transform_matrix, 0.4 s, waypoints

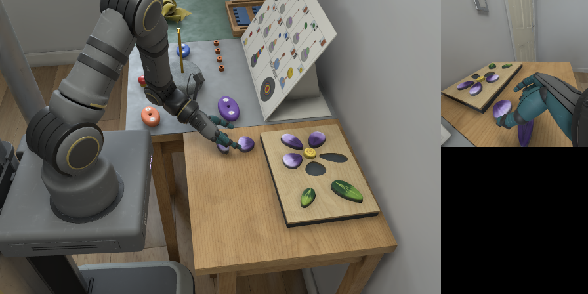R 378 204 45, 80 16 -57, 19 -98 0, 41, tips 12 3 105, 13 77 106, 6 36 62. Base. Camera 314 -514 778, 3 68 -73, 100 -4 0
matrix: 0.563 0.194 0.803 0.378 0.113 -0.981 0.158 0.204 0.818 0.002 -0.575 0.045; gripper: 0.041; thumb: 0.012 0.003 0.105; index: 0.013 0.077 0.106; middle: 0.006 0.036 0.062
base: 0.000 0.000 0.000

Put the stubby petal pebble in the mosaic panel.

matrix: 0.561 0.217 0.799 0.402 0.128 -0.976 0.175 0.208 0.818 0.004 -0.575 0.024; index: 0.013 0.076 0.106
